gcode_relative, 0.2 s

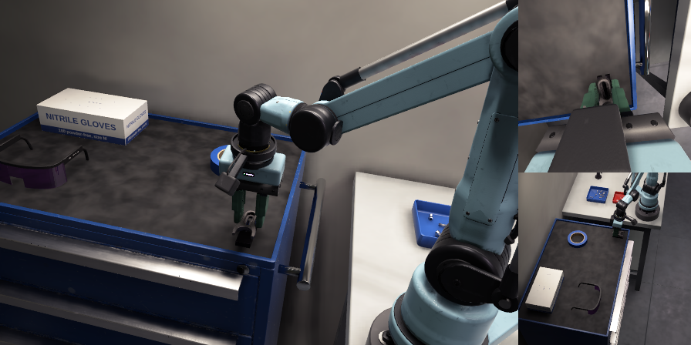R 315 96 995, 8 -8 -99, -71 -70 0, 27. Camera -167 427 1432, 70 -50 -51, -54 -84 8

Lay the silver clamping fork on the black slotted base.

G91 G1 X-0.5 Y0.0 Z-6.3 A0.0 B0.0 C0.0 S0.2
